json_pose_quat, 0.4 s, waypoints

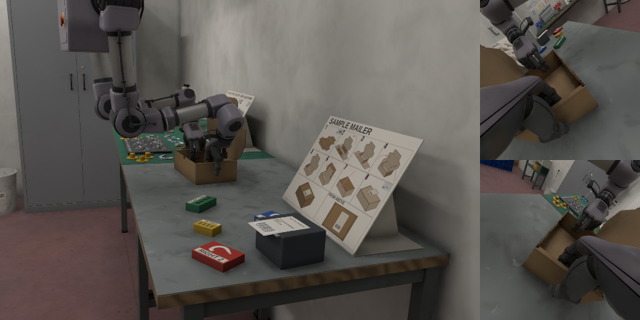R 369 -116 48, 3 1 -100, 0 100 1, 32, tips 15 23 124, 23 70 125, 5 70 125, -11 40 65, -27 37 59. L 375 118 44, 3 -2 -100, 2 100 -2, 23, tips 15 -28 123, 22 -65 125, 5 -66 124, -12 -43 54, -28 -39 53. Base. Camera -214 -1432 420, 45 86 -23, 89 -46 3
{"right": {"position": [0.369, -0.116, 0.048], "rotation": [0.015, 0.001, 1.000, 0.006], "gripper": 0.032, "thumb": [0.015, 0.023, 0.124], "index": [0.023, 0.070, 0.125], "middle": [0.005, 0.070, 0.125], "ring": [-0.011, 0.040, 0.065], "little": [-0.027, 0.037, 0.059]}, "left": {"position": [0.375, 0.118, 0.044], "rotation": [0.014, 0.009, 1.000, -0.012], "gripper": 0.023, "thumb": [0.015, -0.028, 0.123], "index": [0.022, -0.065, 0.125], "middle": [0.005, -0.066, 0.124], "ring": [-0.012, -0.043, 0.054], "little": [-0.028, -0.039, 0.053]}, "base": [0.000, 0.000, 0.000]}

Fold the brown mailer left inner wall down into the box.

{"right": {"position": [0.365, -0.117, 0.038], "rotation": [0.001, 0.001, 1.000, 0.005], "ring": [-0.011, 0.040, 0.071]}, "left": {"position": [0.373, 0.120, 0.036], "rotation": [0.001, 0.006, 1.000, -0.011], "gripper": 0.032, "thumb": [0.015, -0.022, 0.124], "index": [0.023, -0.069, 0.126], "middle": [0.005, -0.070, 0.125], "ring": [-0.012, -0.041, 0.072], "little": [-0.027, -0.038, 0.059]}}
